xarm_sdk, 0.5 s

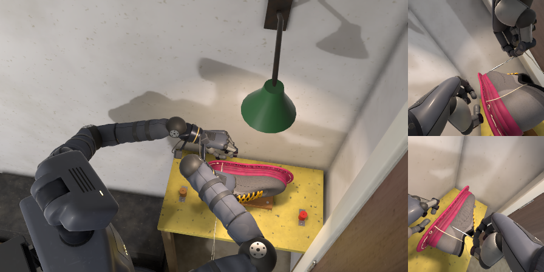R 489 53 251, 4 21 -98, 77 -63 -10, 0, tips 17 39 106, 20 51 108, 7 45 63, -10 43 57, -22 41 52. L 586 152 209, 39 -39 -84, -65 53 -55, 5, tips 17 -33 107, 18 -62 108, 7 -43 74, -10 -40 66, -21 -39 60. Base. Camera 119 -448 1487, 28 47 -83, 87 -50 1
right.set_servo_cartesian([488.8, 53.0, 251.2, -174.0, -10.9, 49.6])
right.set_gripper_position(0)
right.move_thumb(17.1, 39.2, 106.4)
right.move_index(19.6, 50.5, 108.3)
right.move_middle(6.8, 45.1, 63.2)
right.move_ring(-10.1, 43.1, 56.5)
right.move_little(-22.2, 41.3, 51.5)
left.set_servo_cartesian([586.2, 152.0, 209.2, -146.7, -2.8, -131.3])
left.set_gripper_position(45)
left.move_thumb(17.4, -32.5, 106.5)
left.move_index(18.0, -62.0, 108.3)
left.move_middle(6.7, -43.3, 73.7)
left.move_ring(-9.9, -40.1, 65.7)
left.move_little(-21.5, -38.8, 59.6)
base.move(0.0, 0.0, 0.0)

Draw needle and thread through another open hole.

right.set_servo_cartesian([512.6, 69.6, 209.5, -174.0, -5.7, 50.0])
right.set_gripper_position(4)
right.move_thumb(19.1, 50.6, 99.4)
right.move_index(21.7, 38.6, 99.4)
right.move_middle(6.9, 45.1, 63.1)
right.move_ring(-10.2, 43.2, 56.3)
right.move_little(-21.5, 41.5, 52.1)
left.set_servo_cartesian([586.1, 151.7, 209.2, -146.7, -2.8, -131.3])
left.set_gripper_position(43)
left.move_thumb(17.4, -31.9, 106.8)
left.move_index(18.0, -62.0, 108.2)
left.move_middle(6.6, -43.9, 73.5)
left.move_ring(-9.9, -40.1, 65.1)
left.move_little(-21.0, -38.9, 59.3)
